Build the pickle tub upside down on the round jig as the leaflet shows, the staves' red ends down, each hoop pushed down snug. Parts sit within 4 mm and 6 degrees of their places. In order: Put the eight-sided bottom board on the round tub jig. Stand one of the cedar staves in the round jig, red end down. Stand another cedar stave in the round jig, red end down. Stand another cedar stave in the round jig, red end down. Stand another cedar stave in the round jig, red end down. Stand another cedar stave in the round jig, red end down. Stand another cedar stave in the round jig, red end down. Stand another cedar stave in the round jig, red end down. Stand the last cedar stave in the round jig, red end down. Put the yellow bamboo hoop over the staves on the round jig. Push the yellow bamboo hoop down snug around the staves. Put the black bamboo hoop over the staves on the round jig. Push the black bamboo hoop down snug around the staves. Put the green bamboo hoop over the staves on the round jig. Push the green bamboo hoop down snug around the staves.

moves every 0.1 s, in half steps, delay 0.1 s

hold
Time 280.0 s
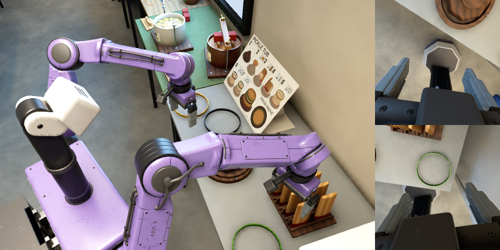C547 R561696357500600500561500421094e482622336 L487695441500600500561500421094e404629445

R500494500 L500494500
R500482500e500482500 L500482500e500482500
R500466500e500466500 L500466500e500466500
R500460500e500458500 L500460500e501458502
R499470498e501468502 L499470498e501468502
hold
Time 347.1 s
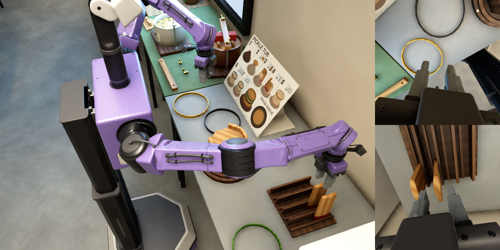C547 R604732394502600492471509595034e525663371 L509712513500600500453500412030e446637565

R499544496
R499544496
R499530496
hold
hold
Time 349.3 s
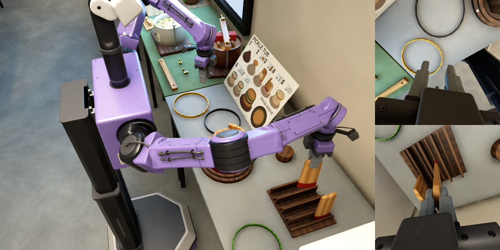C547 R594716401501600490498510599012e519651367 L509712513500600500453500412030e447637565

R389452576500582503500
R391452575500582503500
R389454576500584503500
R389458576501584502500e450436521
R387466577501584502500e448438525
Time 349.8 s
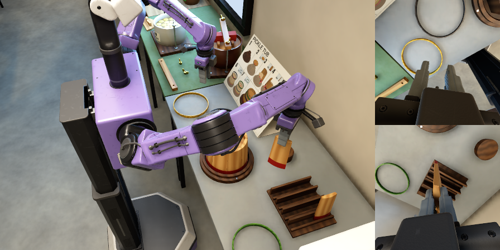C547 R568704418495600492560509579012e510635368 L509712513500600500453500412030e447637565

R387474577501582502500e447442530
R387484580501582502500e445440537
R386494581501584502500e445444543
R386500581501584502500
R386502581501584502500
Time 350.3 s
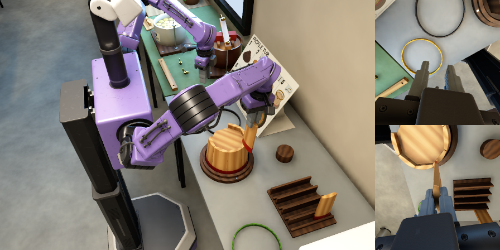C547 R544700435492600497595509531012e498621374 L509712513500600500453500412030e446637565

R386502581500582500500e441460548
R387504580500582500500e456472534
R395504574501576502500e472486520
R408502565501566502500e485492513
R431502549501550502500e496498508
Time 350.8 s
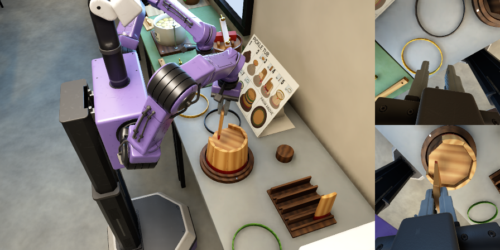C547 R520700451492600502596508472012e487613383 L509712513500600500453500412030e446637565

R451500535501536502500e505502503
R472502520501520502500e507502499
R488500510e506502498
hold
hold
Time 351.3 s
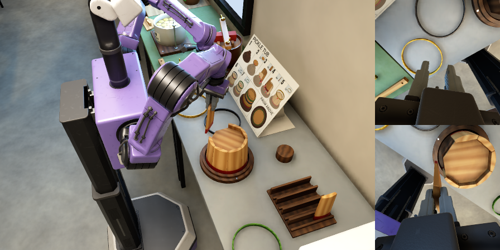C547 R512701457492600504588509453012e486613384 L509712513500600500453500412030e446637565

hold
R500516500e516508497
R500536500e530516499
R502564499e539520507
R502582499e537518519
R502596499e537518532
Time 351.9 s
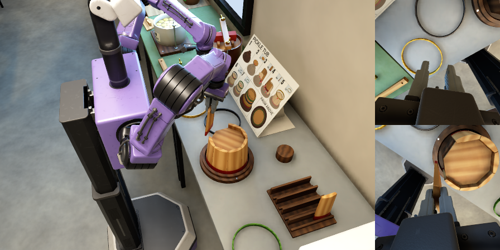C547 R512706457492600504588509453012e490615384 L509712513500600500453500412030e446637565

R500602500e535520539
R500600500e536522543
R502596499e534522544
R502580499e527520540
R502564499e522518533
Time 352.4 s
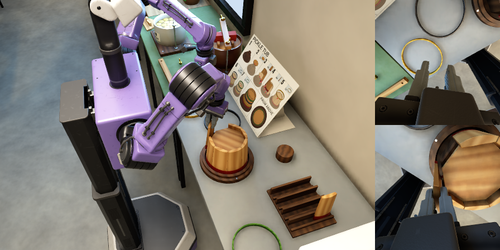C547 R513727457492600504588509453012e498620392 L509712513500600500453500412030e446637565

R502546499e516514523
R502534499e512512518
R502520499e506506511
Re504504505
hold
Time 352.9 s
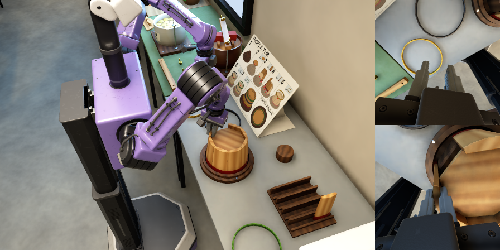C547 R513737457492600504588509453012e502623398 L509712513500600500453500412030e446637565

hold
R500502500499500498516
hold
hold
hold
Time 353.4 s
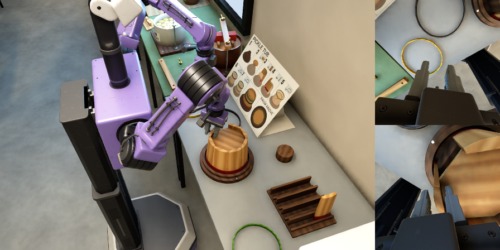C547 R513738457492600503588508453028e502623399 L509712513500600500453500412030e446637565

R499496498
R500482497
R505464496500498500500
R522448482500486500500
R543442464500468500500
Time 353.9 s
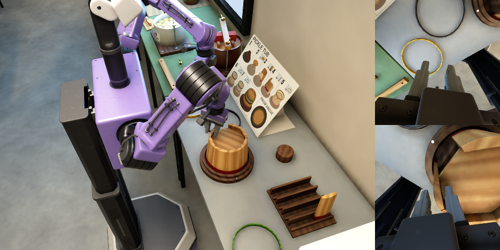C547 R513734457492600503588508454028e501622397 L509712513500600500453500412030e446637565

R574458442501446502500
R597478423501430502500
R611496411500422500500e547558407
R615500407500418500503
R615502407499418498500
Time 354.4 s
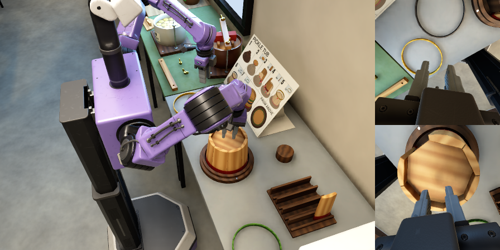C547 R531727443491600501600509496028e506627379 L509712513500600500453500412030e446637565

R615502407499416498500
R615502407499416498500
R617502409499416498500
R618502408499416498500e520560458
R618500408499416498500e520560465
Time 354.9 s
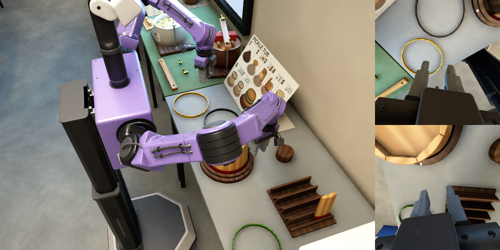C547 R556728423492600496583509555031e512640365 L509712513500600500453500412030e446637565

R618500408499416498500
R617500409499418498500
R617500409499416498500
R618500410500416497503
R618500410502416499500
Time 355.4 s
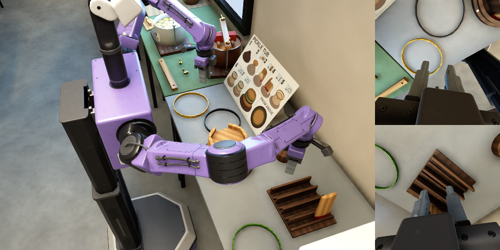C547 R581728404496600492535509593031e517652360 L509712513500600500453500412030e446637565

R616500412500418497500
R607504419499424498500
R595510430499434498500
R569520451499452498500
R542528473500470497500
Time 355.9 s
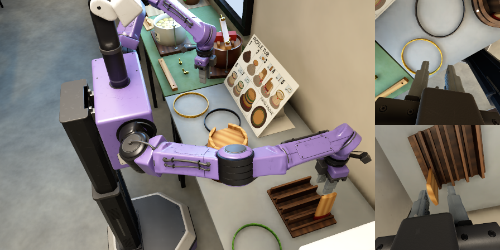C547 R604729386500600491481508598034e523663365 L509712513500600500453500412030e446637565

R521524491500484497500
hold
hold
hold
hold
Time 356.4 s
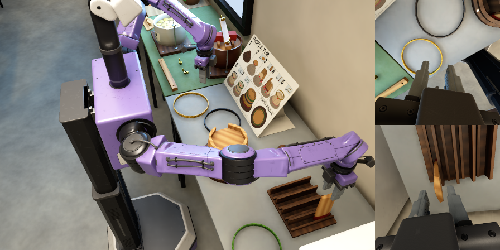C547 R607732383502600492471509595034e525668369 L509712513500600500453500412030e446637565

R500514500
R502530499499500498500
R500544497
R500544497499498498500
R502530499
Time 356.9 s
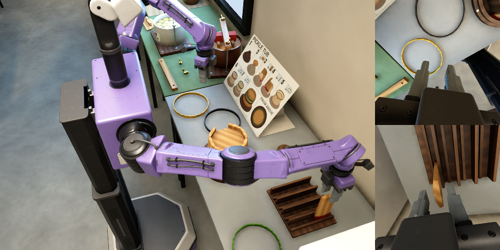C547 R608737383503600491471509595034e525669369 L509712513500600500453500412030e446637565

Re498514494
R500502500
hold
hold
R500500500500500500466
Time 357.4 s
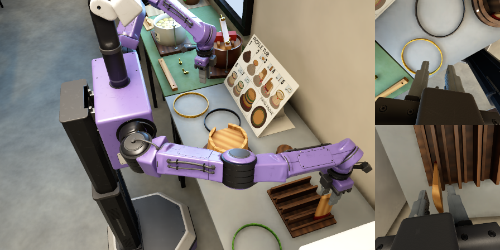C547 R608740383503600491470510595034e526671368 L509712513500600500453500412030e446637565

hold
hold
hold
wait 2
R498482501
R498462501
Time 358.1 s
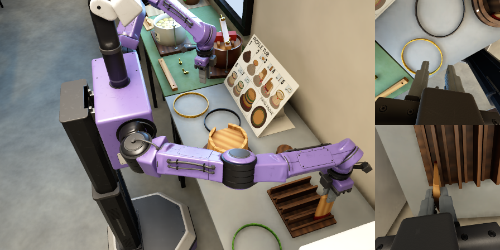C547 R608740383503600491470510595012e526671368 L509712513500600500453500412030e446637565

R498428501
R495406504500504500500
R480398519500520500500
R461406537500540500500
R442428556500562500500
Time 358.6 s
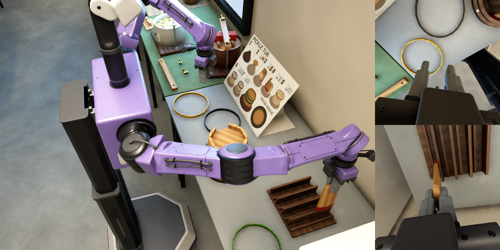C547 R606724385503600491476510597012e524665367 L509712513500600500453500412030e446637565

R431446564500574500500
R424458571501580502500
R422462572501582502500
R423464574500584503500e477450503
R423464574500584503500e478452508
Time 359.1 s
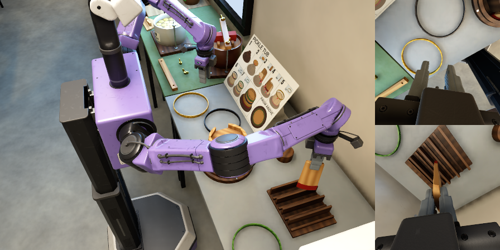C547 R591712399499600491530509595012e519652364 L509712513500600500453500412030e447637565

R423464576500584503500
R423464576501584502500
R423464576501584502500
R422466575500584500500
R423470576500584500500
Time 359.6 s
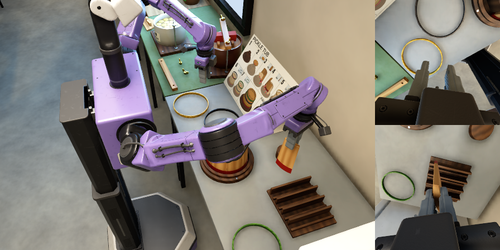C547 R577705413494600494576509565012e513640367 L509712513500600500453500412030e446637565

R421476578501584502500
R423482579501584502500e466452531
R423486579501584502500e466454534
R421492581500582500500e464454538
R420496579500582500500
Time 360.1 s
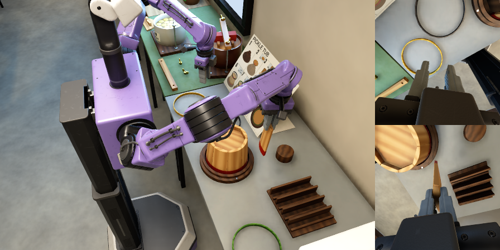C547 R559700431491600499600509502012e506629373 L509712513500600500453500412030e446637565

R420500579501582502500
R421502581501584502500
R423502579501584502500
R423502579500582500500
R423502579500582500500
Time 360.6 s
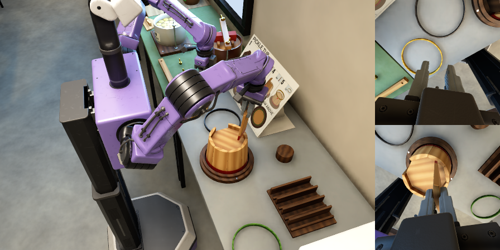C547 R542700448493600504582509444012e496618384 L509712513500600500453500412030e446637565

R424502578500580500500
R430502573501576502500e446478555
R438502564501566502500e465488536
R453500547501550502500e486496517
R467500532500534500500e498500504
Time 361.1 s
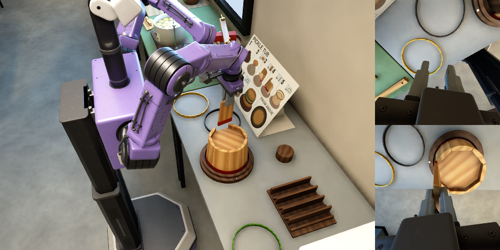C547 R526700464496600508540509409012e484612397 L508712513500600500453500412030e446637565

R483500517500520500500e503500497
hold
hold
hold
hold
R500516500
